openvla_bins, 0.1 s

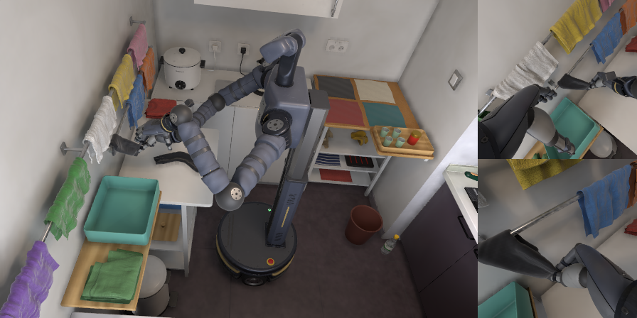R -450 -44 1557, -70 71 -2, -63 -61 49, 0, tips 15 41 126, 16 54 126, 6 45 63, -10 43 56, -22 42 51. L -313 -65 1296, -17 65 74, 92 38 -12, 96, tips 15 12 123, 21 -106 124, 4 -106 125, -13 -107 122, -28 -103 103. Base. Camera 1370, 9 -68 -73

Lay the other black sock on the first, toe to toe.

132 126 129 137 127 126 2 128 128 128 128 128 128 128 128 128 128 128 128 128 128 128 128 128 128 128 128 128 255 128 128 128 128 128 128 128 128 128 128 128 128 128 128 128 128 128 128
